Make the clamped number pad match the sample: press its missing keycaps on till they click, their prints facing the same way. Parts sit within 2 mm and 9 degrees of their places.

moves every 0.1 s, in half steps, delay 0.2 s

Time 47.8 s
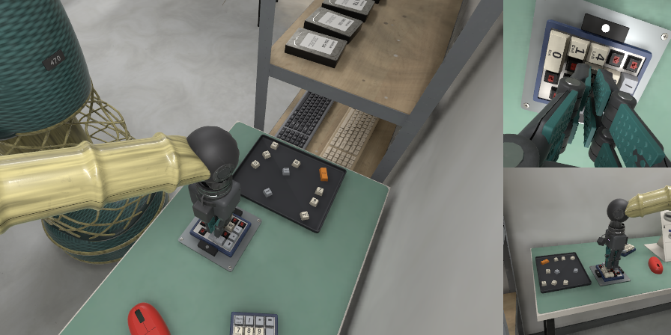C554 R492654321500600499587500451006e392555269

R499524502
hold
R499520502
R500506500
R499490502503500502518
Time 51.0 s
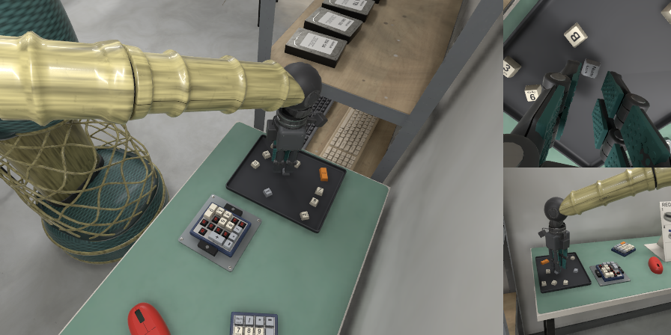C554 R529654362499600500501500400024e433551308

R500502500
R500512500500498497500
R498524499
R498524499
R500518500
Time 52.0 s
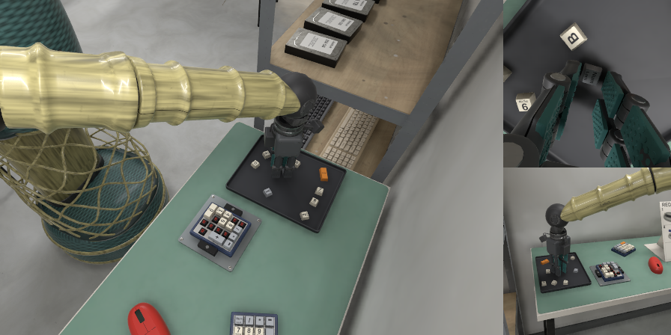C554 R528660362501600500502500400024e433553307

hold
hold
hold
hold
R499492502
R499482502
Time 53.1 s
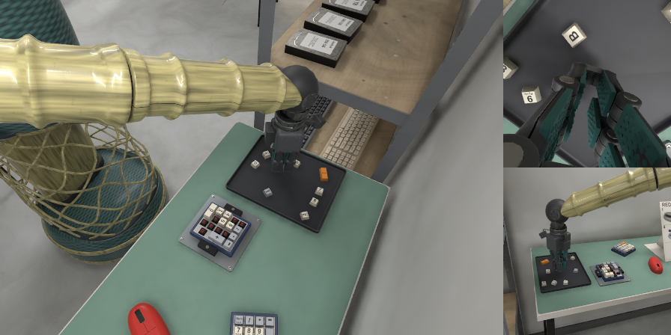C554 R528654362501600500502500400014e432551307

hold
R491484488500488500500
R482470474502476501500
R472462454502464501500
R461464439500452500500
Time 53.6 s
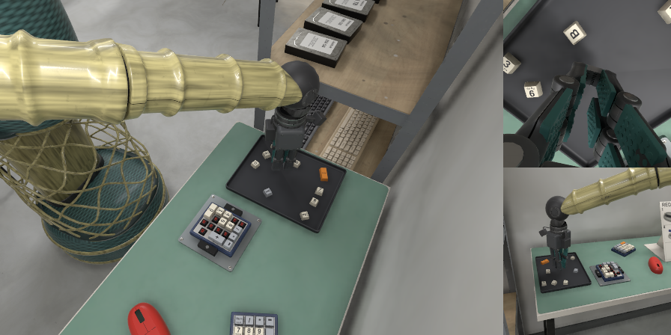C554 R528652361501600499506499400014e431550306

R452468424500446500500
R444478414500446503500
R444490408500448503500
R444502408499448502500
R448514416499446502500
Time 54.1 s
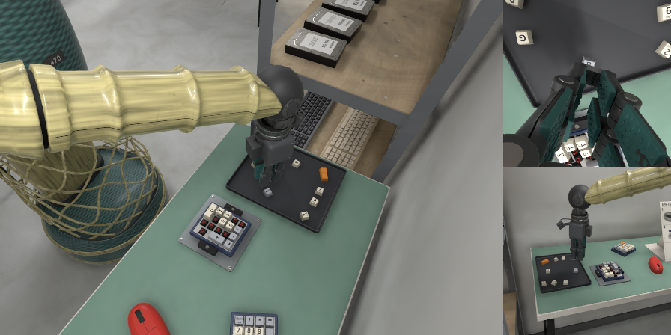C554 R516643343501600500548500412014e415548289

R455522429499448502500
R470528450499458502500
R480528470499472502500
R491516486499484502500
R497504498
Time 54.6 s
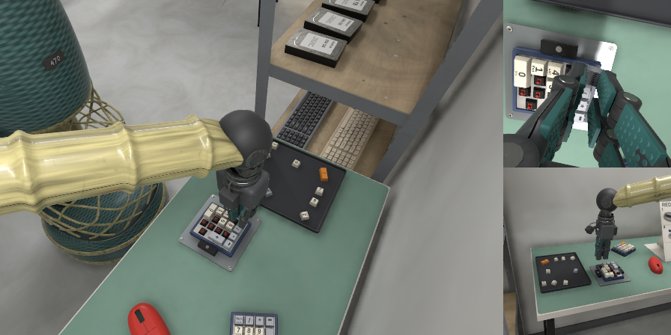C554 R504647322500600500583500444014e400554274

R499500502500500500500
hold
hold
R502508501
R502518501
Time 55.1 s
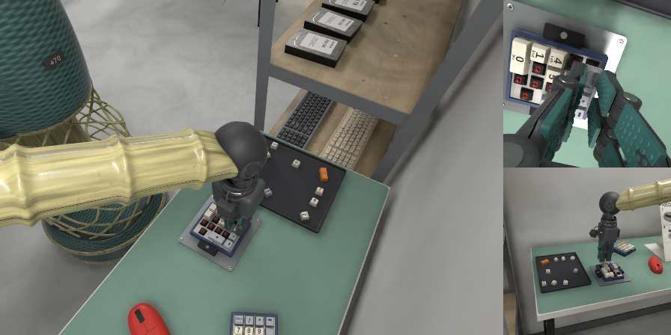C554 R502650320500600500587500450014e398556273

R500520500
R500516500
R499512502
hold
R502502501
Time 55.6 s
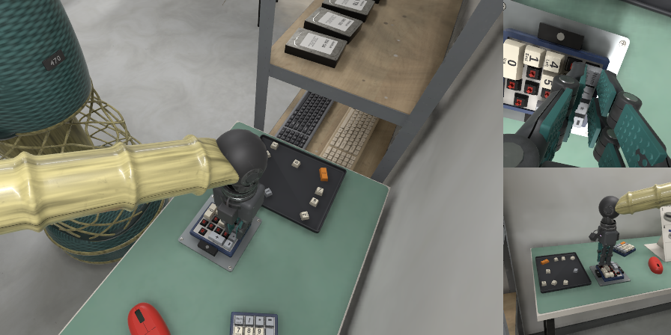C554 R502654320500600500587501450014e399558273

R500500500498502499510
R500500500498502499508
R499502502500500500500
hold
R502500501
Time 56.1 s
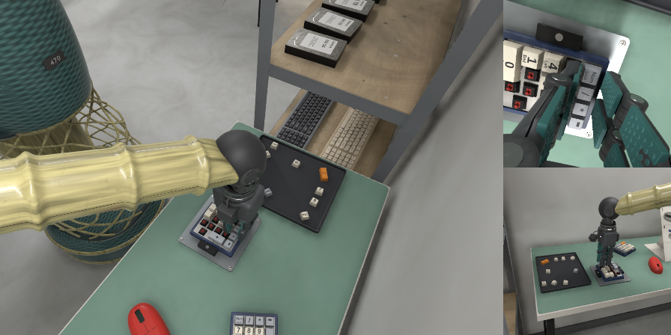C554 R502654320500600500586500449022e399558273

R502494501
R499488502
R499488502
R500492500497500500500
hold
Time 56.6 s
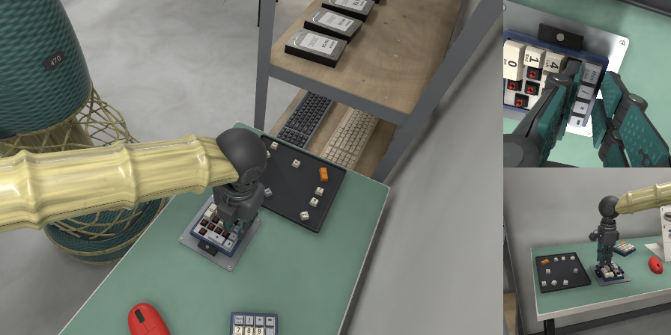C554 R502653320500600500586500449022e399557273

hold
R499500502500500500486
hold
hold
hold
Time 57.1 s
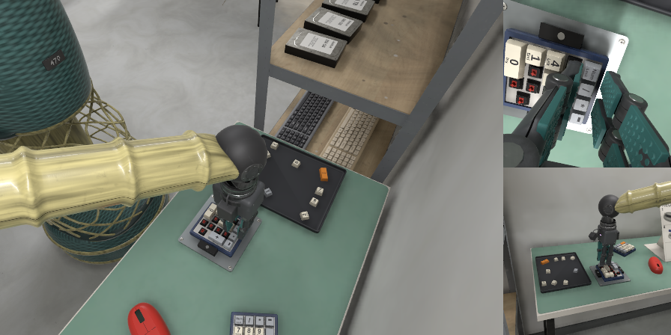C554 R502652320500600499586500449017e399556273

R500500500
R500506500
R502512501
R502516501
R499516502
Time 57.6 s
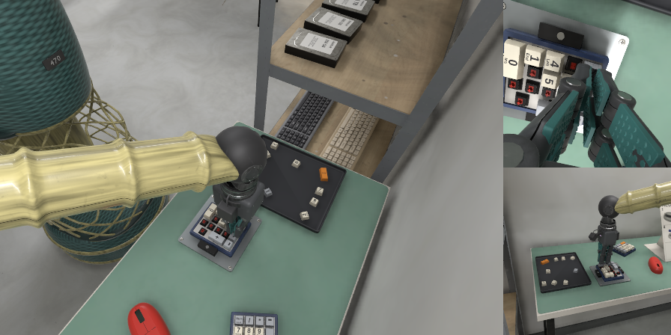C554 R502653320500600499586500449005e399557273

R497518500
R499524502
hold
R500520500
R500506500502500501500
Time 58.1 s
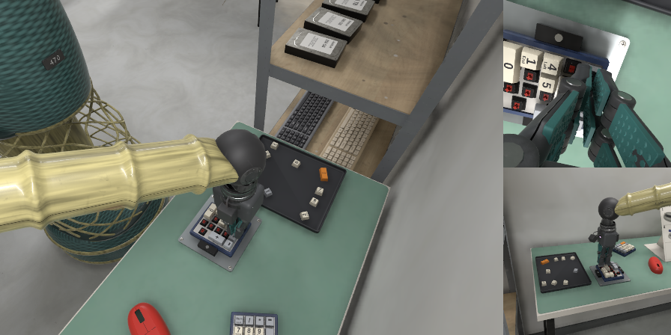C554 R502655320500600499586499449005e400558273

R500490500503500500518
R499470502
R499456502
R499470502
hold
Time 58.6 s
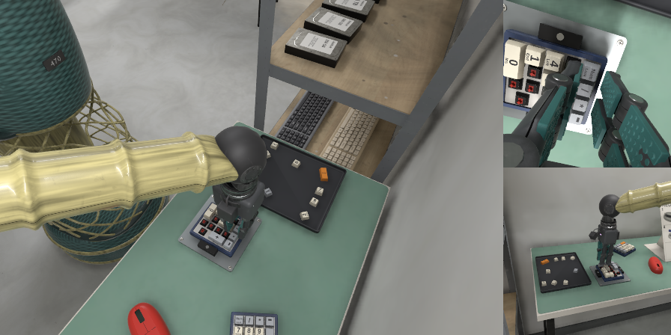C554 R502651320501600500586500449024e399557273

hold
hold
hold
hold
hold
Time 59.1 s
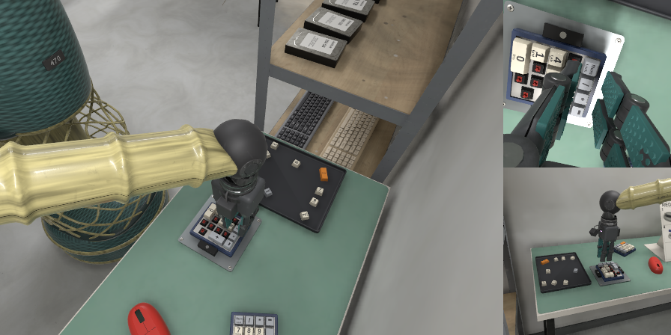C554 R502648320500600500586500449024e398555273

R509486512502506501500
R520472527502516501500
R533472547500526500500
R543482562500532500500
R554502575499534502500
R559518579500534500500
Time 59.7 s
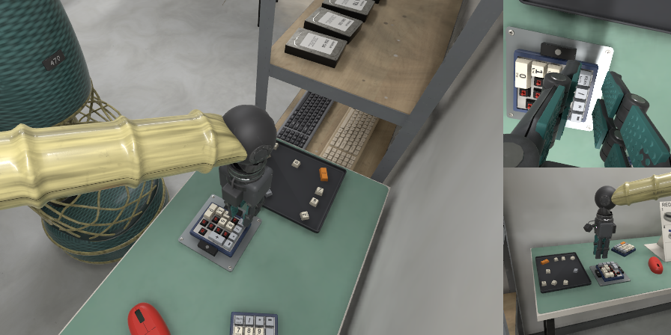C554 R506644326500600501580500440024e402552277

R554532572498534499500
R543538559498534499500
R529540541501528498500
R518534523501520498500
R507518510
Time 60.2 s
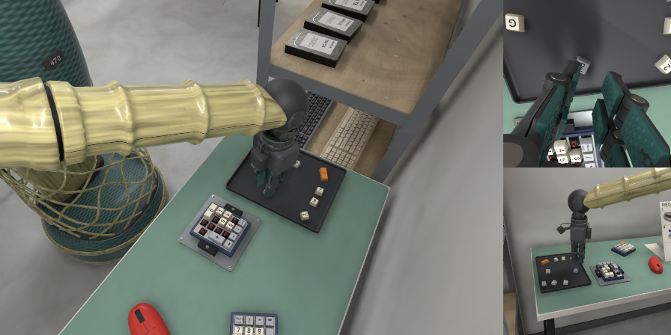C554 R520649345499600500556500417024e421552292

hold
hold
hold
R501514498498504499500
R501526498498506499500
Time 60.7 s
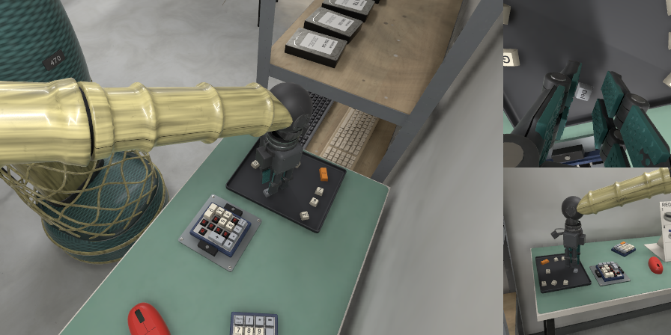C554 R523654348500600500549500413024e424554295

R500526500500504500500
R500516500
R500508500
R500506500
hold
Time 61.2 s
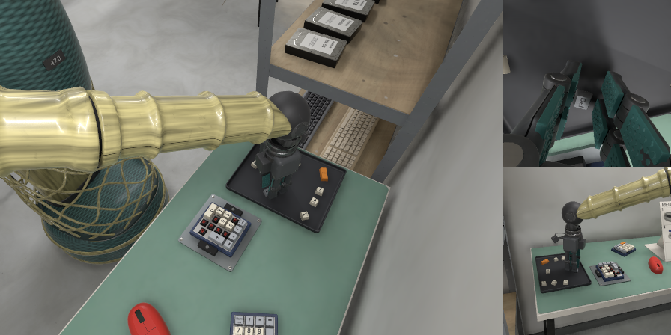C554 R523659348500600500546500411024e425556295

hold
R499500502500500500476
hold
hold
hold
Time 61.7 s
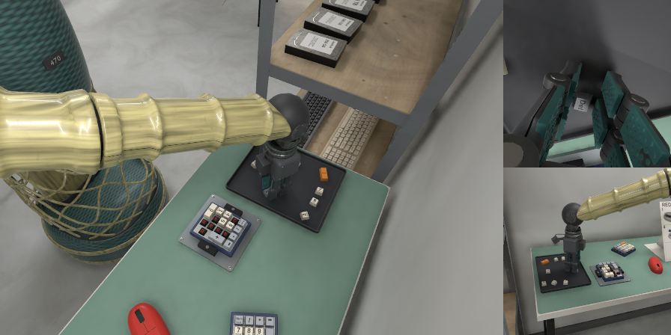C554 R523660348500600500546500411024e426557295

R500498500
R500492500
R500482500
R500470500
R500464500
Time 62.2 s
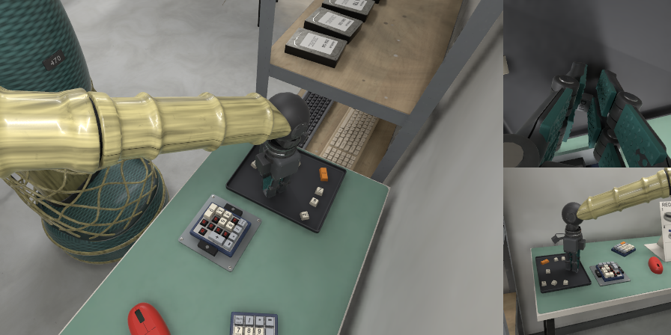C554 R523659348500600500546500411014e425557295

R499474502
hold
hold
hold
R491486496500494500500
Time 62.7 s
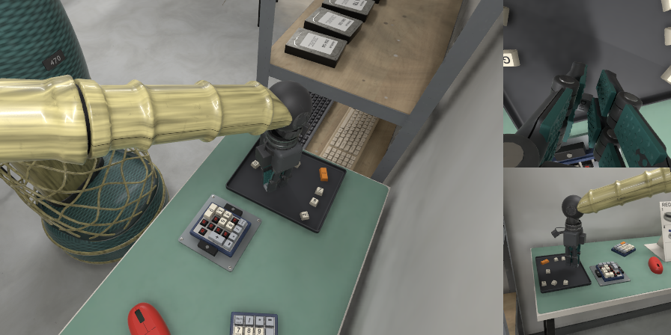C554 R523653348500600500546500411014e424554295

R477472488500486500500
R458462479500480500500
R443462470500474500500
R430470463500470500500
R419478458500470500500
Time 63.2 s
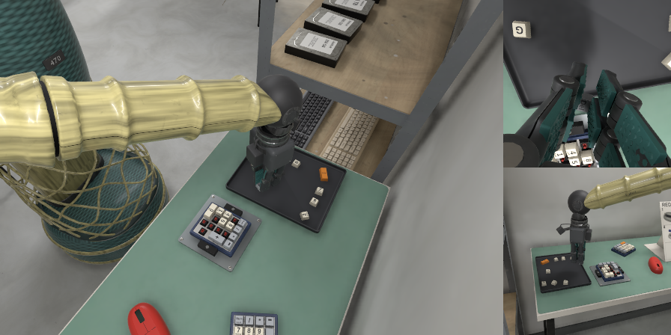C554 R516647345501600500556500417014e418551291

R413490456500470503500
R415500454500470503500
R423514460500472503500
R433522465500472503500
R453528475499476502500
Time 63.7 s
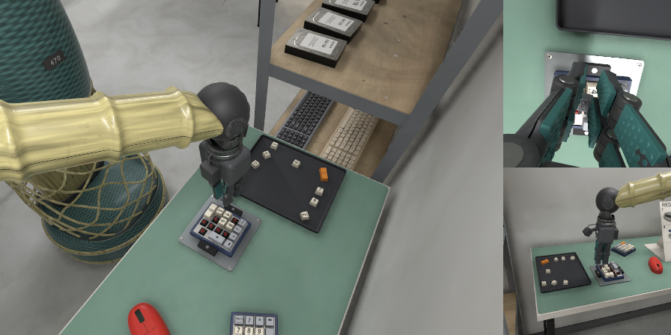C554 R494644333501600500577499437014e398548276

R472528487500484500500
R486516495500492500500
R497504498
hold
hold
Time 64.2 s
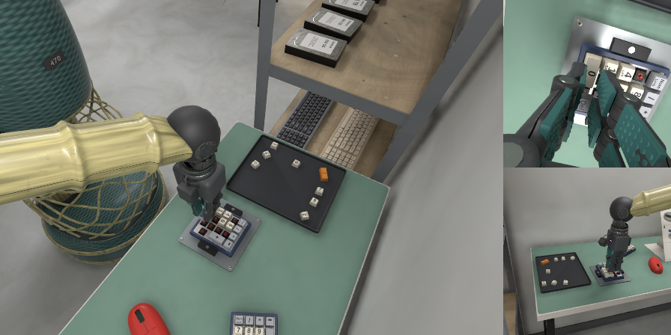C554 R485650328501600500586499450014e388552269

R500510500499500502500
R498520499
R500520500
R500516500
R499510502
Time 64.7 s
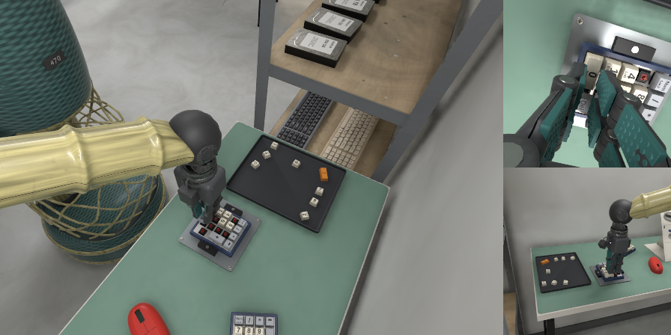C554 R485653328500600500586500450014e389553269

R500506503e502510497
R502504501
R500502500502500501510
R500502500500500503508
R500502500499500502500
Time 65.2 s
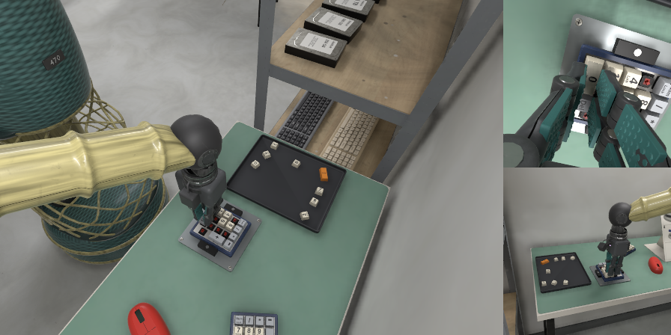C554 R485655328500600500586500450014e390555269

hold
hold
R500494500
R500488500500500500500
R500488500501500498500
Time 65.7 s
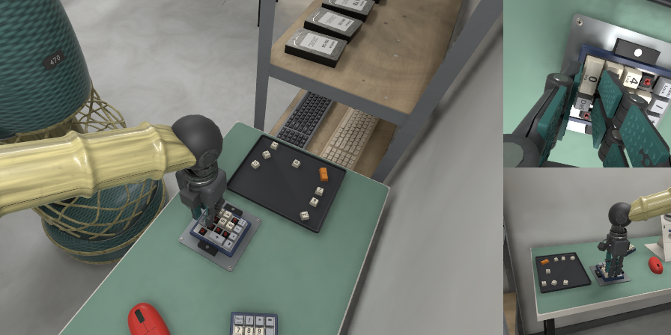C554 R485654328499600500587500450021e390555269

hold
hold
R502500501500500500486
hold
R499498502
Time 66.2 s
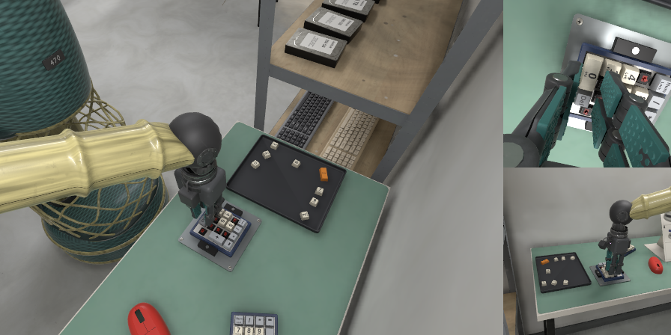C554 R485653328500600501587500450022e389554268

hold
R500500500
R500506500
R500512500
R499516502
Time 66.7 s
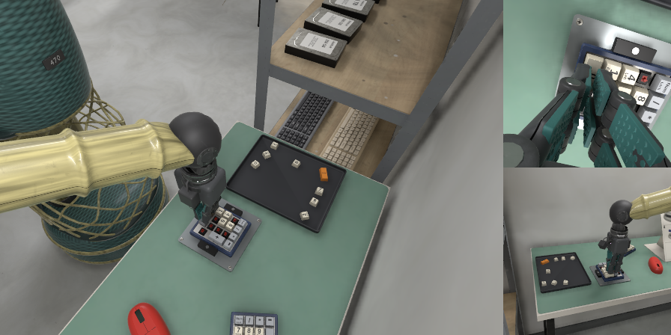C554 R485653328500600501587500450006e389554268

R499516502
R499518502
R500524500
R500524500
R500520500502500501500
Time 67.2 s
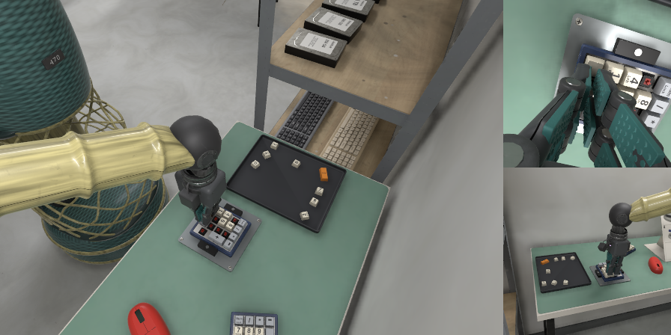C554 R485655328500600500587500450006e390555268

R500508500
R500490500499500502518
R500470500
R500458503499500502500
R499472502
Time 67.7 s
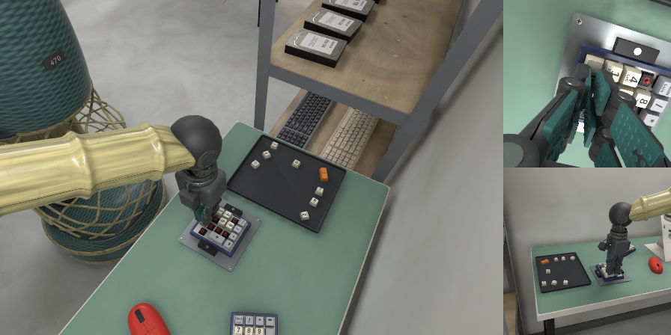C554 R485653328500600500587500450012e389554268

R500492500
hold
hold
hold
hold
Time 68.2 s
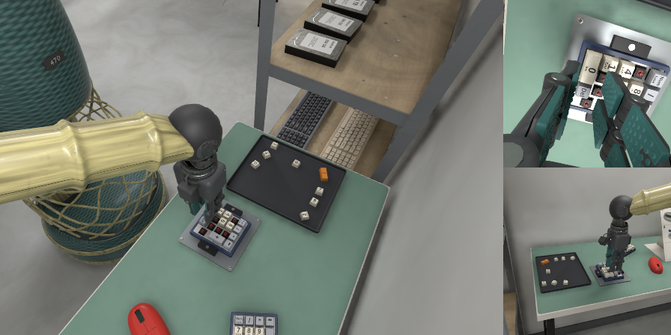C554 R485649328499600500587500450024e388552269

hold
R505480504500496500500
R512460507501492498500
R536452519500488497500
R560460530498486499500
R583476539499484502500
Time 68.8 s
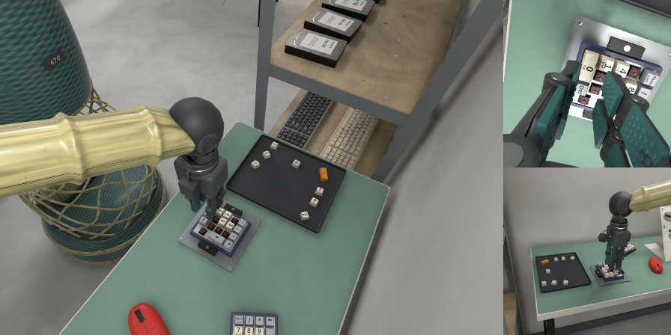C554 R486644328500600500588500452024e388550269

R595490546500482500500
R600498547500484500500
R598500546500484500500
R600502547501484498500
R599506548500484497500
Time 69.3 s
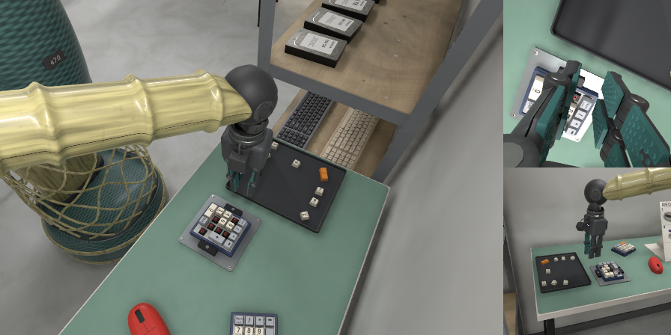C554 R508638339499600500594501466024e408549282

R600510547500484497500
R600514547500482497500
R598522546500482497500
R596530542500484497500
R584540535500484497500
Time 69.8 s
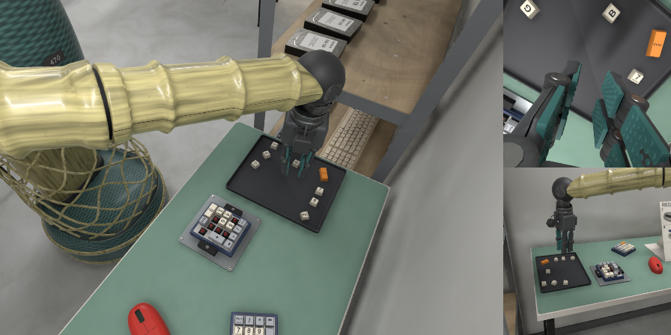C554 R536640351499600500598501482024e430557301

R566548529500484497500
R540548517500488497500
R517542508500492497500
R504524501500496497500
hold
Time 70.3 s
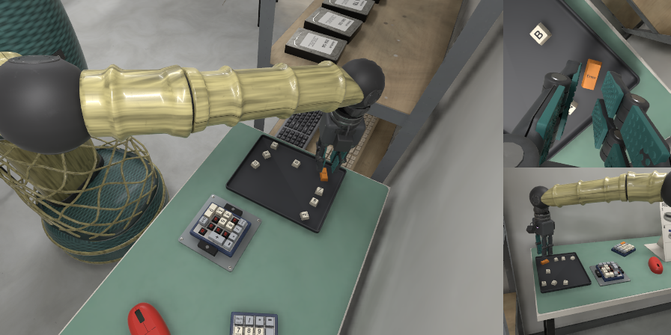C554 R556651360499600501600501496024e446570318

R500500500
hold
R500502500
R500512500
R500524500498502499500
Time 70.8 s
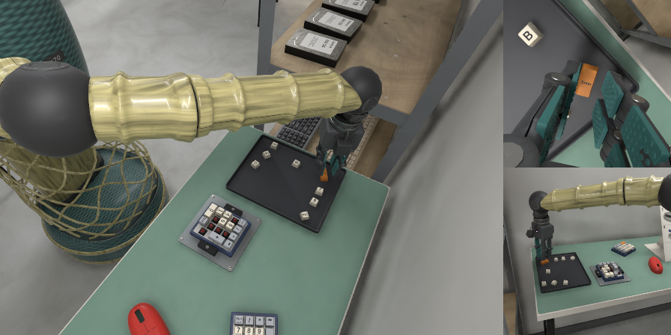C554 R556654361500600500600500498024e447572319

R500524500
R497518500
R497510500
R500508500
hold
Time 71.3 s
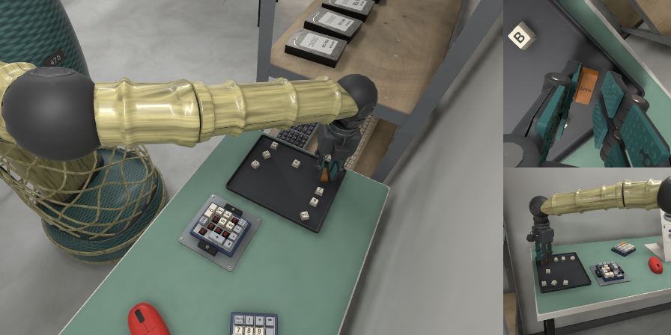C554 R556659361501600500600499497024e447574319

hold
R500500500500500500476
hold
hold
hold
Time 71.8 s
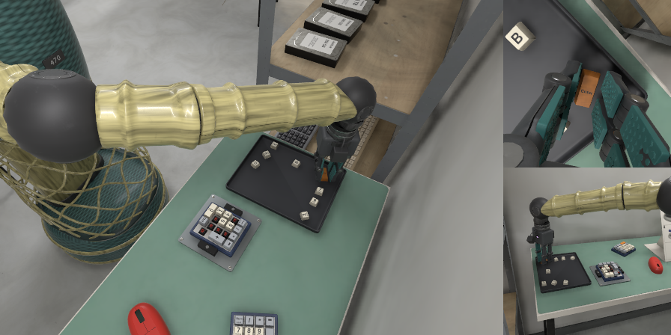C554 R556660360501600500600499497018e447575319

R500498500
R500492500
R499482502
R499470502
R500464500
R500474500
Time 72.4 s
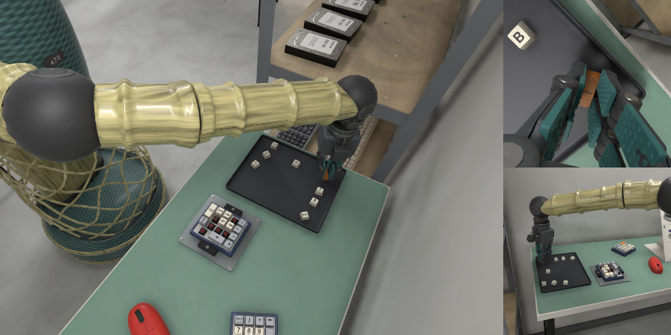C554 R556658361501600500600499497014e447574319

R500490500
hold
hold
R496480499500512500500
R488462493499528502500
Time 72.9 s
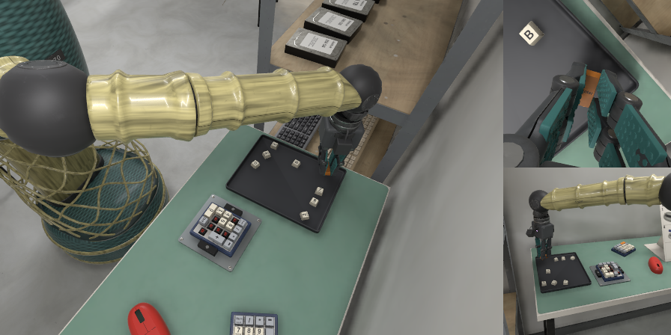C554 R556653360500600500600500497014e446571318

R469454482500542503500
R449456472502554501500
R430462460500560500500
R416470455500560500500
R412478454502558501500
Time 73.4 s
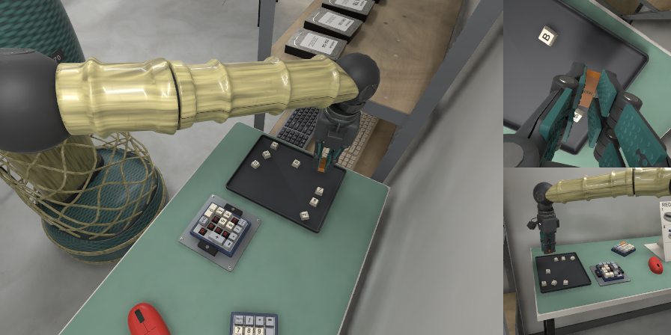C554 R550645357500600500594500467014e441563313

R410482450500558503500
R410488450500560503500
R409492452500560503500
R409496452502560501500
R410500450502560501500
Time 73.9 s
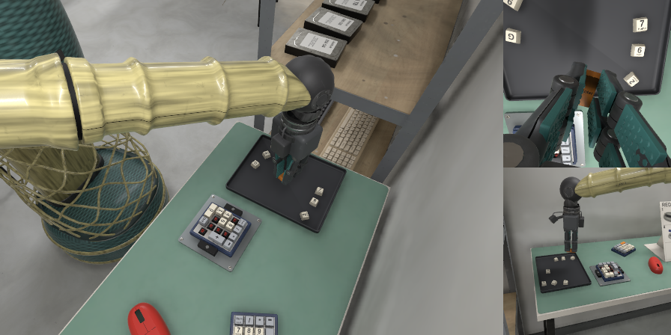C554 R526639344501600500562499421014e421549294

R410504450500560503500
R410506450500560503500
R411510449499560502500e422472464
R413516450499558502500e425476467
R425526457499558502500
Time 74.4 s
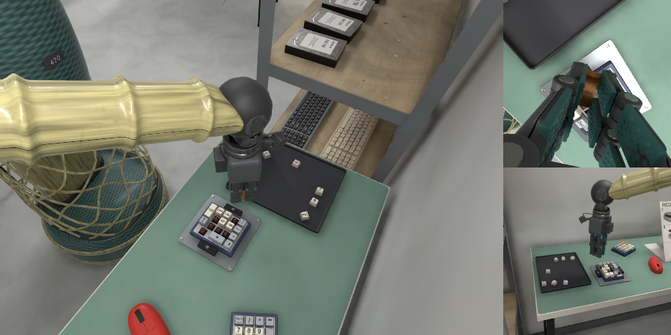C554 R501639330501600500509500400014e400541281

R439536465500558503500
R461540479502548501500
R482536491500532500500
R494522498499516502500
hold
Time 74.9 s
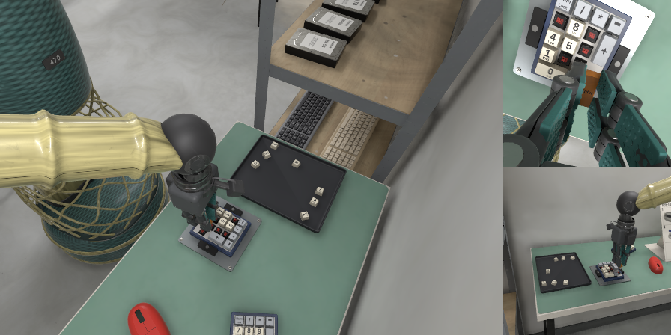C554 R483647320500600501457501410014e385538274

hold
hold
R502508501498500499500
R503518500
R500520500
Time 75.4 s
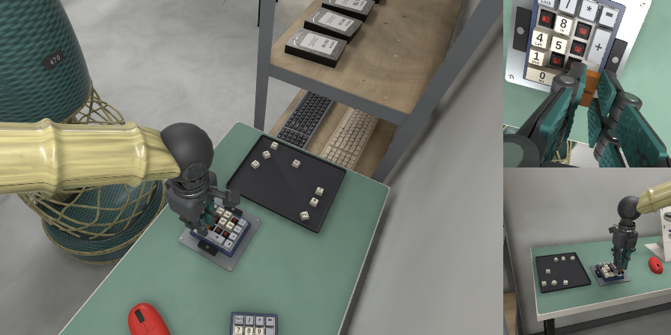C554 R482650319500600500451500413014e385538274

R500516500
R500510500
R502506501
hold
R499500502500500500510
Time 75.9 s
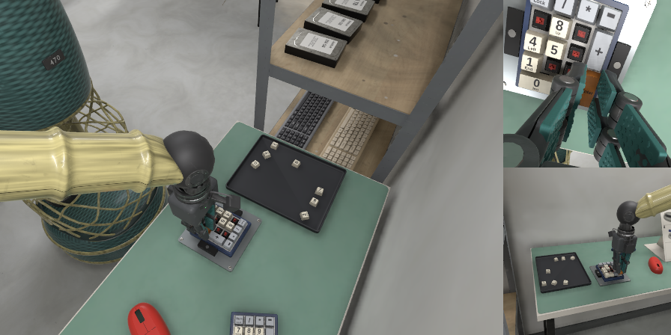C554 R482654319500600500451500413014e387540274

R499500502500500500507
hold
hold
hold
R500494500
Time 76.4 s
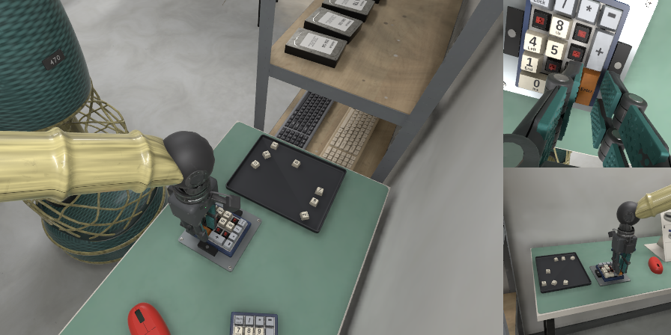C554 R482654319500600500451500413021e387540274

R500486500
R502488501
R502494501
R502498501
R502498501500500500487
hold
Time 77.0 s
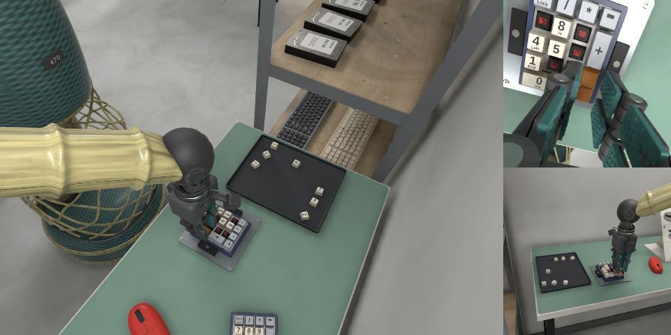C554 R483653319500600500451500413021e387539274

R499500502
hold
hold
R500506500
R500512500
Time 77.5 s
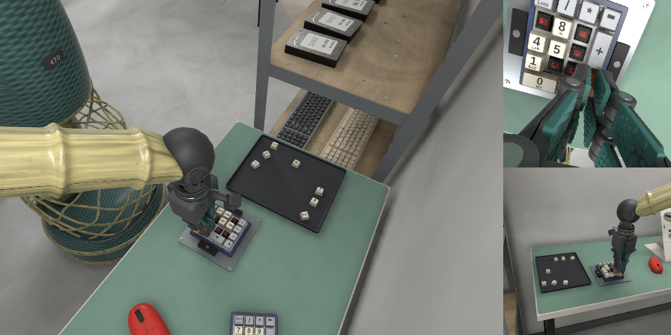C554 R483653319500600500451500413006e387539274

R500516500
R500516500
R499518502
R500524500
hold
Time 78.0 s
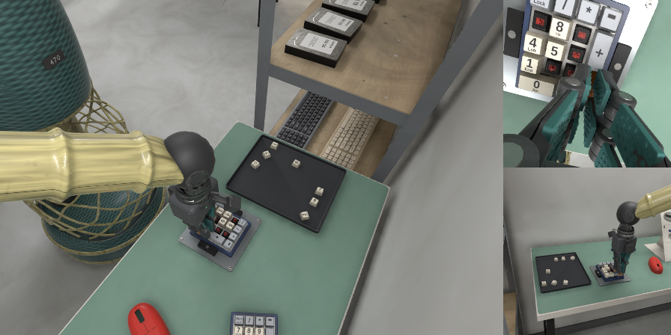C554 R483655319500600500451500413006e388540274

R500520500
R500506500
R500490500500500500518
R500470500
R500456503
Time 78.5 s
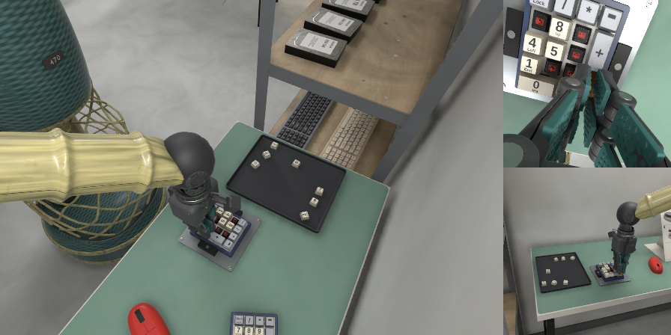C554 R483655319500600500451500413006e387540274

R500470503
hold
hold
hold
hold
